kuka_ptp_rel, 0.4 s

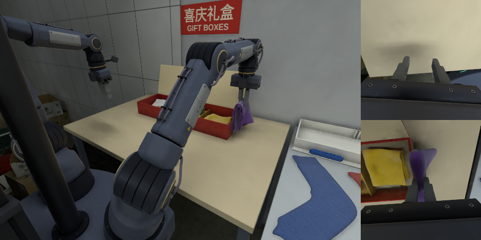R joints -7 47 -28 41 0 92 -4, 611 -324 148, 0 0 -100, -16 -99 0, 11. L joints -62 5 -60 99 -15 75 -14, 399 259 180, 8 -3 -100, -33 -94 0, 46. Torso joints 363. Base. Camera -175 -413 433, 80 41 -44, 44 -90 -3

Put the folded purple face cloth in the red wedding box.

R: PTP_REL {A1 -3.11, A2 1.12, A3 0.39, A4 3.35, A5 -0.15, A6 -3.29, A7 3.54}
R: GRIP(6.6)
